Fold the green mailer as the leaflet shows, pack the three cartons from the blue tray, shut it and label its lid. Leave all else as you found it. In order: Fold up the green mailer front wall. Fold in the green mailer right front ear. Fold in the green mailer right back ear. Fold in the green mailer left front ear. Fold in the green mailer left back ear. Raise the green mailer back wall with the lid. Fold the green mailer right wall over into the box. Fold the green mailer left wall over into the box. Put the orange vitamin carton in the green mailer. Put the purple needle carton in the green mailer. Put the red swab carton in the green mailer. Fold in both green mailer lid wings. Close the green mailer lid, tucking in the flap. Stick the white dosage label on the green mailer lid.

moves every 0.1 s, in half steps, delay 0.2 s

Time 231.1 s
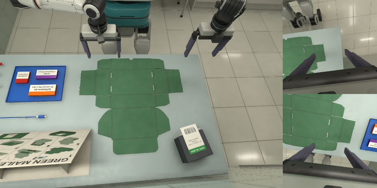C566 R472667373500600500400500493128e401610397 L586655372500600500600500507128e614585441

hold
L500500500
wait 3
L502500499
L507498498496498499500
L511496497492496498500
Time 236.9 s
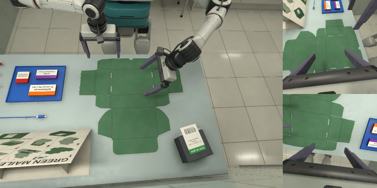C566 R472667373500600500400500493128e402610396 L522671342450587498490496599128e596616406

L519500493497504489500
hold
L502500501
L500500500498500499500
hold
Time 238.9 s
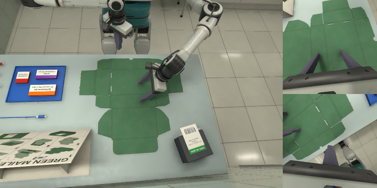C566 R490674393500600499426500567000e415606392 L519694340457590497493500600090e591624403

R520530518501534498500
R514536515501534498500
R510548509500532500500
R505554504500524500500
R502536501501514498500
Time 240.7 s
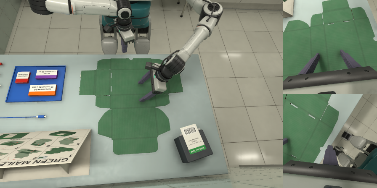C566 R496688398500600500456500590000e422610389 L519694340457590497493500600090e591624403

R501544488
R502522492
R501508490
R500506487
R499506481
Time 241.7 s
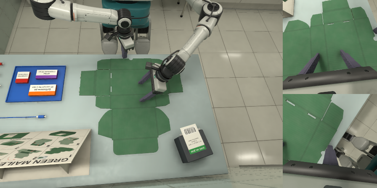C566 R496695394500600501456499590000e422615388 L519694339457590497493500600090e590624403

R503474484
R504476487
R504486499496508499500
R504500514496516499500
R501520517500520500500
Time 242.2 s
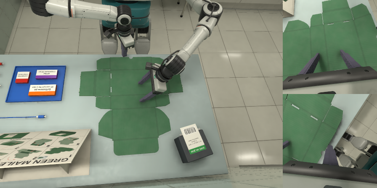C566 R496690393500600500459500591000e422611389 L519694339457590497492500600089e590624403

R500530506500518500500
R502522499500510500500
R501508498500504500500
hold
hold
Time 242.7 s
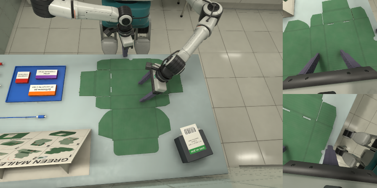C566 R497694396500600500470500596000e423613388 L519694339457590497492500600089e590624403

R499502498500490500500
R495504496500482500500
R495504496502480501500
R495504494502480501500
R497508495500488500500
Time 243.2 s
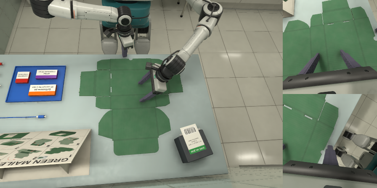C566 R496695396500600500461500592000e422613389 L519694339457590497492500600089e590624403

R499514496
R500510492
R502504486
R502506480500500500500
R501504482
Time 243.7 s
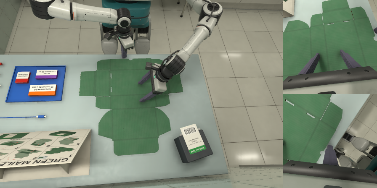C566 R495696394500600500455500590000e422615388 L519694339457590497492500600089e590624403

R502496480
R502488480
R503480482
R505476483
R506474481
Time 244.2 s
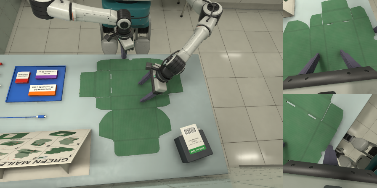C566 R495694393499600501455498589000e422614389 L519694339457590496492500600089e590624403

R505476483
R504488499497508497500
R504502516497516497500
R504516516496520499500
R502528507498520499500
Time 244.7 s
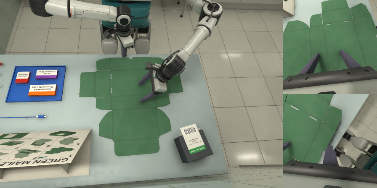C566 R496690394500600500461500592000e421612389 L519694339457590497492500600089e590624403

R502522501500512500500
hold
hold
hold
R499508496500506500500e502498501
R498514491500514500500
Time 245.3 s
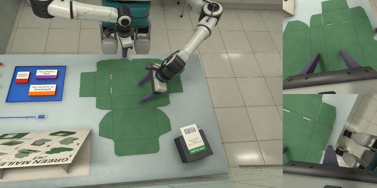C566 R496694395500600500470500595000e422613389 L519694339457590497492500600089e590624403

R501512484500514500500
R504502480501510498500
R503488484501508498500
R503476482500508500500
R503466476498506499500
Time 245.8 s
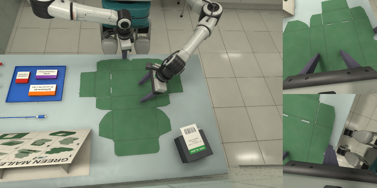C566 R496696393500600500479500598000e422614389 L519694339457590496492500600089e590624403

R505460470498506499500
R507456461496508499500
R508458450496508499500
R509470440497508495500
R509482434497508489500
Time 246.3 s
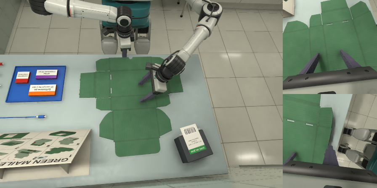C566 R496686388499600502487498599000e422609390 L519694339457590496492500600089e590624402

R510500432496504486500
R506514437498500487500
R505514441499500489500
R503516447499500489500e494514498
R503522453499500489500
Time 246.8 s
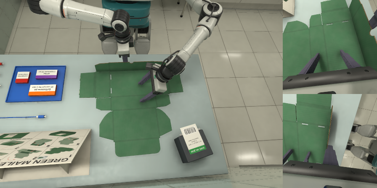C566 R498682373509600501491499600000e420612389 L519694339457590496492500600089e590624403

R503524463500500492500
R500524473500500494500
R500522479499500496500
R498518485
hold
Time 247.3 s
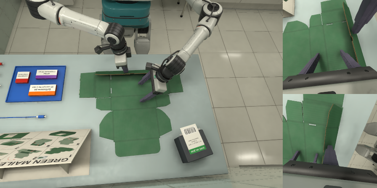C566 R499687364516599502491499600000e418616389 L519694339457590496492500600089e590624402

R498512491498500499500
hold
hold
hold
hold
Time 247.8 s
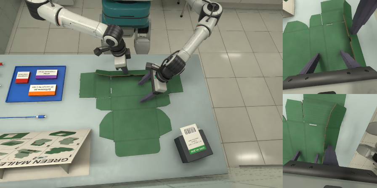C566 R499687364517599502491500600000e418617389 L519694339457590496492500600089e590624402

hold
hold
hold
hold
R497496503
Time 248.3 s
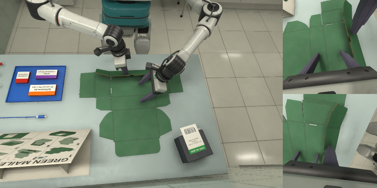C566 R499687364517599502491500600000e418617389 L519694339457590496492500600089e590624402

R495482515
R494478527500498500500
R494480536
R494486542
R488492547500500500500
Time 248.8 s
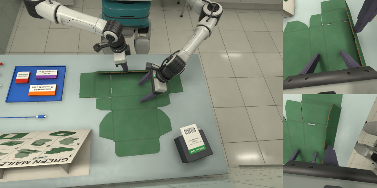C566 R499683369517598502490500600000e415614390 L519694339457590496492500600089e590624403

R457506546494502498500
R427518541490502499540
R421522533492500500540
R430522525496500501540e430504538
R433524522496502501540
